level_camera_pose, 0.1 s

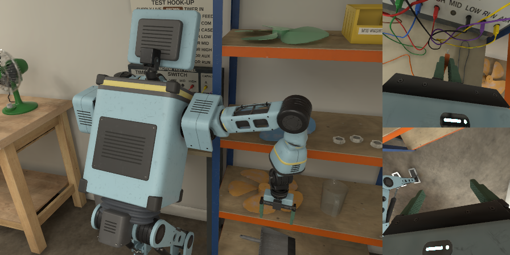R 330 899 964, 1 100 -1, 93 -1 -37, 110. L -68 645 1528, 18 79 58, 96 0 -29, 11. Base. Camera 1611, -1 44 90, 100 3 0
R583725491501600499593499463110 L483661632518579558596500471011 B500500500

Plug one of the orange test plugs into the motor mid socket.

L483658632519575563596500471000
